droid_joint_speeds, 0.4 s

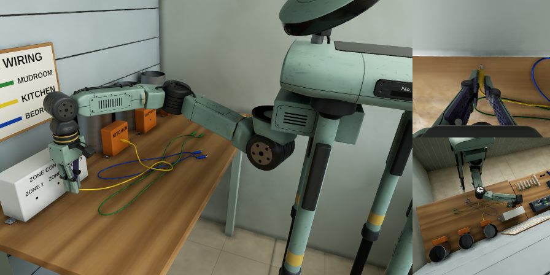R joints 19 102 -87 83 101 -95 64, 756 226 902, 0 0 -100, 1 -100 0, 10. Torso joints 618. Base. Camera 157 811 1432, 28 -86 -43, -94 -33 5

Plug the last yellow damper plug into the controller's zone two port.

[-0.08, -0.02, -0.01, -0.22, -0.04, -0.03, -0.14, 1.00, 0.000, 0.000, 0.000, 0.000]
